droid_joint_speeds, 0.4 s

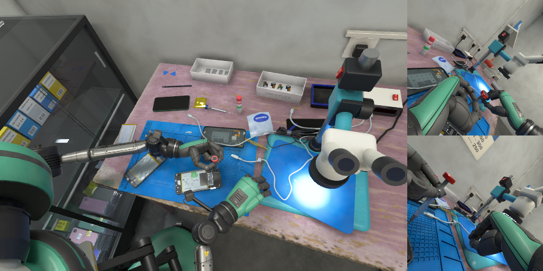R joints 28 13 -63 97 -42 -53 67, 514 85 49, 61 10 -79, 76 24 61, 0, tips 14 39 124, 21 48 125, 4 50 125, -12 51 122, -28 53 109. L joints -16 42 -5 107 136 -25 -19, 442 181 83, 22 -96 -15, -97 -22 0, 0, tips 19 -37 105, 19 -54 107, 6 -46 62, -10 -43 56, -22 -42 51. Torso joints 246. Camera 362 -77 694, 13 52 -84, 88 -45 -15

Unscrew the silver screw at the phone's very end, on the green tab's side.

[0.00, 0.00, 0.00, 0.00, 0.00, 0.00, 0.00, 1.00, 0.000, 0.000, 0.000, 0.000, 0.000, 0.000, 0.000, 0.000, 0.000, 0.000, 0.000, 0.000, 0.000, 0.000, 0.000, -0.24, -0.29, 0.06, 0.27, -0.12, 0.55, -0.09, 0.99, 0.000, 0.000, 0.000, 0.000, 0.000, 0.000, 0.000, 0.000, 0.000, 0.000, 0.000, 0.000, 0.000, 0.000, 0.000, 0.000]
